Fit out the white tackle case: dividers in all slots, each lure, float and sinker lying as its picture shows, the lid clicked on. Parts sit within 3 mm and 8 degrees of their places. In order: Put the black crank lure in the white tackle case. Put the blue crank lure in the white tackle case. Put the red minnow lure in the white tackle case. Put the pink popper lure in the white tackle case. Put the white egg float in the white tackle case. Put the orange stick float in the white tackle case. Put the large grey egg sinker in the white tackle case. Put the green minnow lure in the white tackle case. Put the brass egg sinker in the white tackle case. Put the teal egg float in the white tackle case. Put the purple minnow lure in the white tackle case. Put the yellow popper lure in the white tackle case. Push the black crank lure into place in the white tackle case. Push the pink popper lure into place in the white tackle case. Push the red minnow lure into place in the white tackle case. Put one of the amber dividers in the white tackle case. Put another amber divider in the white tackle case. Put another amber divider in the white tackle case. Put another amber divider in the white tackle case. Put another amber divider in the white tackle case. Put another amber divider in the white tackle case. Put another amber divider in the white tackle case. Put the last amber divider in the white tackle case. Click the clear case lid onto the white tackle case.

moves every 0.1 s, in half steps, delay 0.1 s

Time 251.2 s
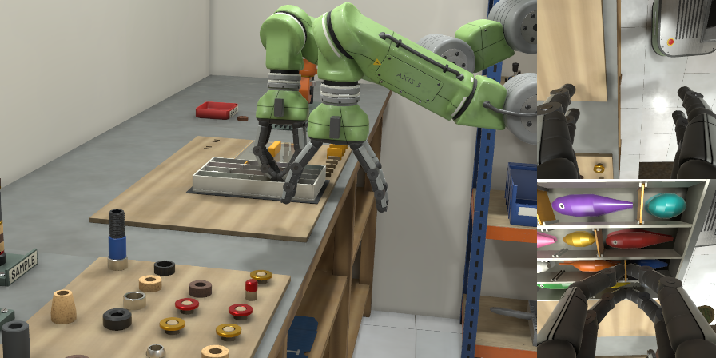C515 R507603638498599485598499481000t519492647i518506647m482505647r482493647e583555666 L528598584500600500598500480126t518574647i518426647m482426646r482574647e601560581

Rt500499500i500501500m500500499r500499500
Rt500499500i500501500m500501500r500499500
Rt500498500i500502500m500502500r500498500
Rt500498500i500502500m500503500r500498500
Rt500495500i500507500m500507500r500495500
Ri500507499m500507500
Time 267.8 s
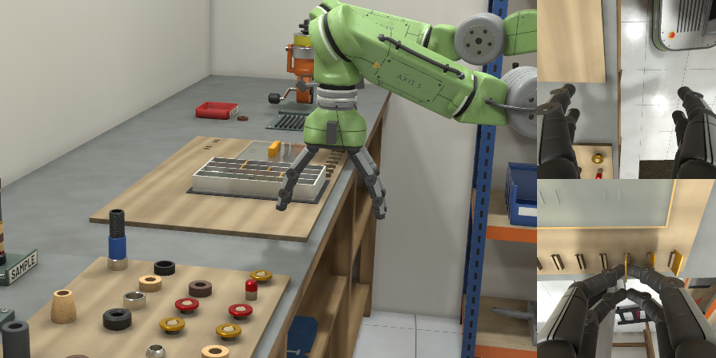C515 R543600712515599497521500598000t519493646i518507646m482506646r482494646e605544687 L526598575500600500598500480126t518574647i518426647m482426646r482574647e600557578

R479476436487534505500
R468494409482550508500
R463500396479558510500
R454500390479562514500
R440500391480562516500
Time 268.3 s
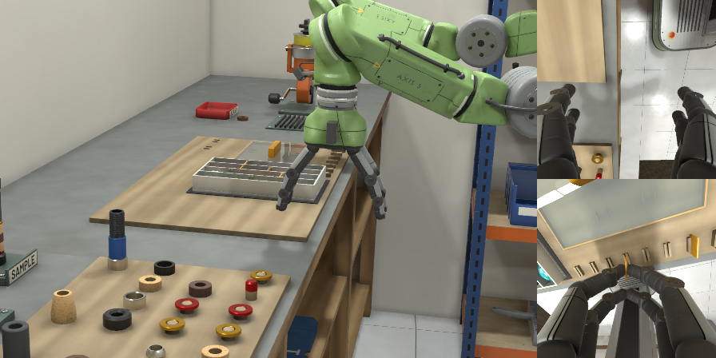C515 R535596691504598479556515581000t519494646i518507646m482506646r482494646e606551684 L526598575500600500598500480126t518574647i518426647m482426646r482574647e600557578

R440500391482562519500
R457500386483564521500
R475500380487564524500
R485500380488562526500
R482500382490562527500
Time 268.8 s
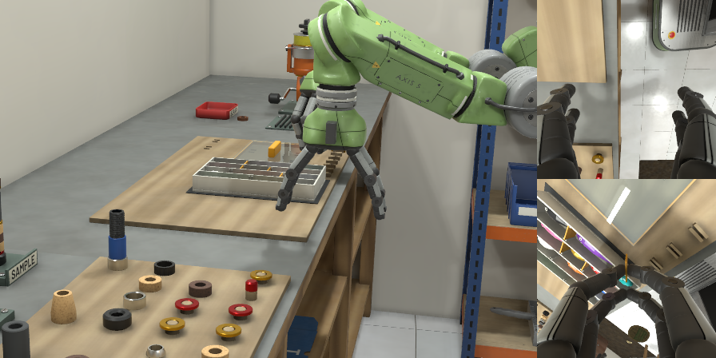C515 R522596660472592473586537535000t519494646i518507646m482506646r482494646e614567677 L526598575500600500598500480126t518574647i518426647m482426646r482574647e600557579

R471500385493562525500
R465500394497556524500
R468502409499548522500
R478504432499536516500
R488510459500522510500
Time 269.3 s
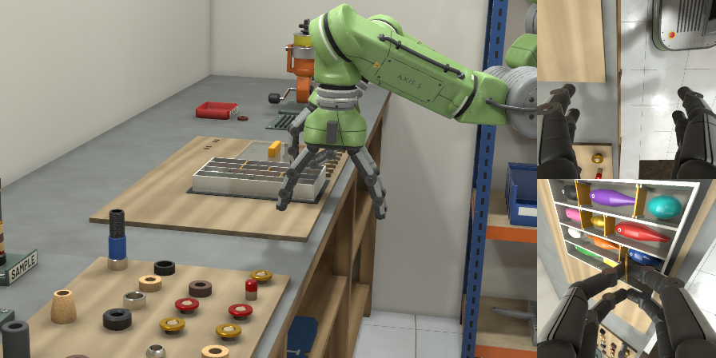C515 R514597632444583492583555489000t519494646i518507646m482506646r482494646e614570669 L526598575500600500598500480126t518574647i518426647m482426646r482574647e600557579

R496510481501510506500
R499504494
hold
hold
hold
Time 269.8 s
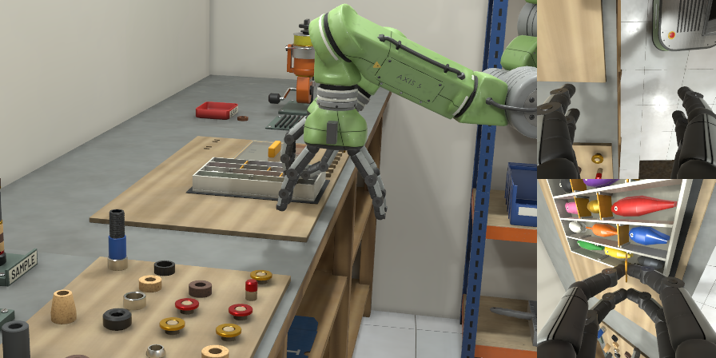C515 R513598628441581496580558484000t519494646i518507646m482506646r482494646e614571668 L526598575500600500598500480126t518574647i518426647m482426646r482574647e600557578

R502504500500498502500t500509496i500487494m500488494r500512494
R504506501502498502500t500512494i500483492m500485492r500516492
R504508501
R502506500
R502504500m500485493
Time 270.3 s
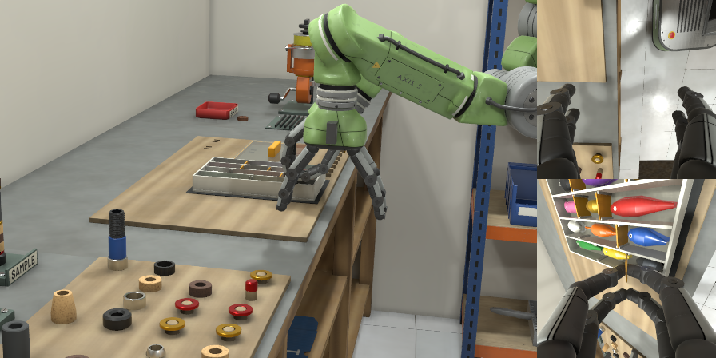C515 R513600628440580496579559485000t519494646i518507646m482505646r482494646e614571669 L526598575500600500598500480126t518574647i518426647m482426646r482574647e600557578

R504500501498500498500
R500498502497500485500
R495494503494500472500
R491492504491500465500
R489494504491500463500
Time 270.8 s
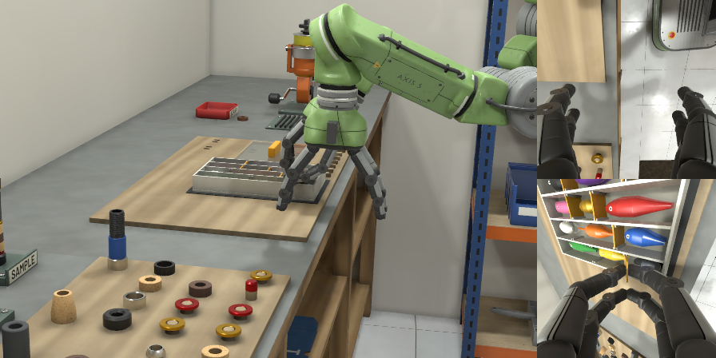C515 R512600629455589493588543483000t519494646i518507646m482505646r482494646e606567666 L526598575500600500598500480126t518574647i518426647m482426646r482574647e600557578

R489494504491500463500
R489496504491500463500
R489498504491498463500
R491498504491498465500
R493500503493500474500
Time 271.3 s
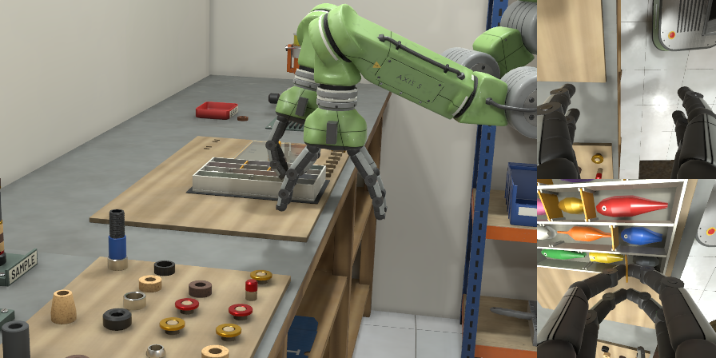C515 R510600629485598487597513482000t519494646i518507646m482505646r482494646e588557663 L526598575500600500598500480126t518574647i518426647m482426646r482574647e600557578

R495502503496500483500
R500500502498500491500
hold
hold
R502506500t500510496i500484493m500487494r500514494
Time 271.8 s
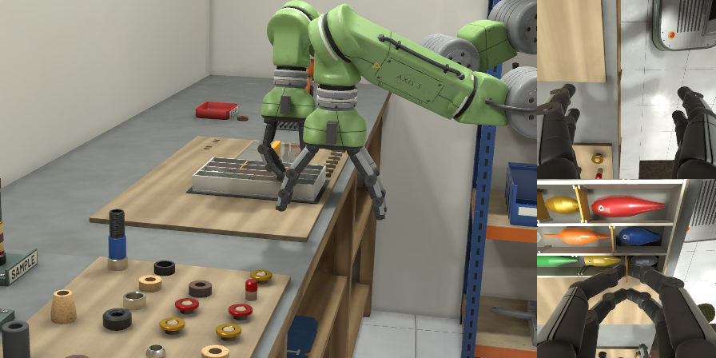C515 R509600629496599484598501481000t519494646i518507646m482505646r482494646e584554663 L526598575500600500598500480126t518574647i518426647m482426646r482574647e600557579

R502512500t500508497i500487494m500489495r500511495
R502508502t500507497i500489495m500491496r500509496
Rt500506498i500490496m500492497r500508497
Ri500491496m500493497r500507497
Rt500505498i500492497m500494498
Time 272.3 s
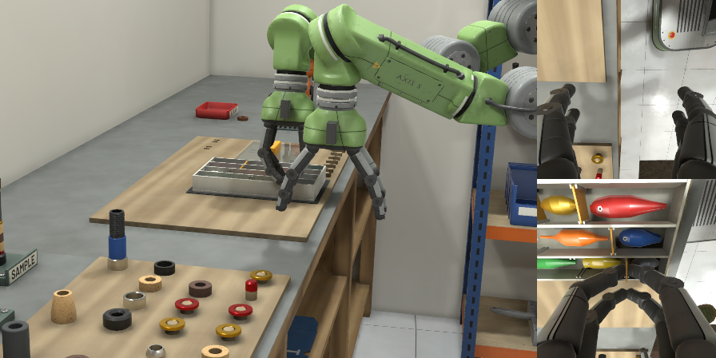C515 R509602629496599484598501481000t519494647i518507647m482506646r482494646e584555663 L526598575500600500598500480126t518574647i518426647m482426646r482574647e600557578

Rt500504498i500494498m500496498r500505498
R502500500t500501499i500498499m500498499r500502499
Rt500499500i500500499m500500499r500499500
Rt500499500i500501500m500501500r500499500
Rt500498500i500502500m500502500r500498500
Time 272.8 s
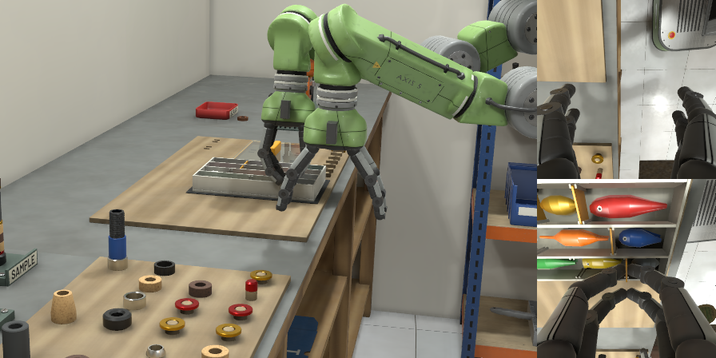C515 R509602629496599484598501481000t519492647i518508647m482507646r482493647e584555663 L526598575500600500598500480126t518574647i518426647m482426646r482574647e600557578

Rt500498500i500502500m500502500r500498500
Rt500494500i500505500m500505500r500494500
Rt500494500i500505500m500506500r500494500
hold
hold
